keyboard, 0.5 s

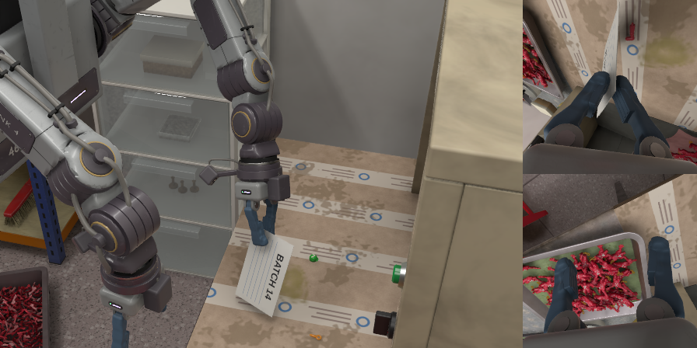R -145 745 621, 0 100 0, 42 0 91, 72. L 12 810 855, 7 87 -49, 58 36 73, 2. Base. Camera 936, 1 63 78, 100 -1 0

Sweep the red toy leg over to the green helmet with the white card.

L> d1 f1 x2
